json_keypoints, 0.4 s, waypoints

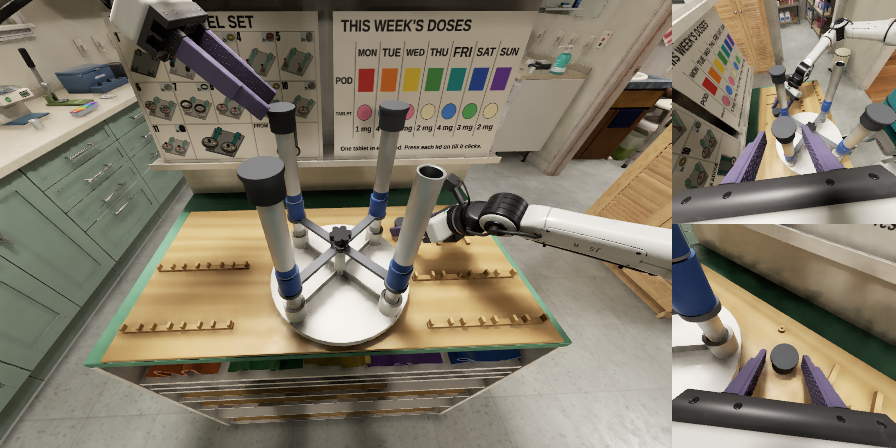R 608 -215 37, 62 37 -70, 51 -86 0, 64. L 563 91 373, 0 -72 -70, -100 -1 0, 64. Base. Head -3 44. Camera 152 -4 493, 72 -3 -69, -5 -100 0
{"right": {"points": [533.5, -259.1, 120.1, 586.1, -178.7, 36.8, 629.2, -251.3, 36.7]}, "left": {"points": [562.2, 177.6, 456.8, 520.6, 91.0, 373.4, 605.0, 91.7, 373.2]}, "base": [0.0, 0.0, 0.000], "head": [-0.048, 0.766]}

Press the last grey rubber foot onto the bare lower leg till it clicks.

{"right": {"points": [539.5, -255.9, 113.7, 602.4, -192.7, 30.4, 625.1, -230.8, 30.4]}, "left": {"points": [562.1, 186.2, 465.5, 520.4, 99.7, 382.0, 604.8, 100.3, 381.9]}, "base": [-0.2, 0.0, 0.000], "head": [-0.050, 0.763]}
